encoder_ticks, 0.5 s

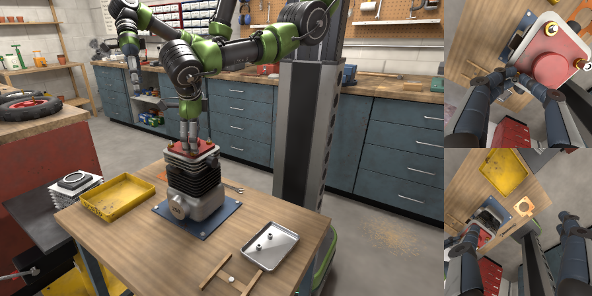R joints 23 15 107 41 -106 121, 535 -335 385, 0 0 -100, -59 -81 0, 126, tips 0 -75 146, 12 74 147, -12 74 147. L joints -23 38 48 34 -107 56, 582 -58 252, 3 -4 -100, -86 -51 -1, 3, tips 0 9 145, 12 -10 147, -12 -13 147. Torso joints 829. Base. Camera 1027 395 549, -70 -56 -44, -61 79 -4
2305,2218,3270,2510,839,3424,126,0,-75,146,12,74,147,-12,74,147,1788,2483,2590,2433,830,2687,3,0,9,145,12,-10,147,-12,-13,147,829,0,0,2048

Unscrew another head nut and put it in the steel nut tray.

2305,2217,3272,2510,839,3424,126,0,-75,146,12,74,147,-12,74,147,1780,2317,2866,2427,1220,3409,0,0,-3,139,12,1,142,-12,1,141,829,0,0,2048
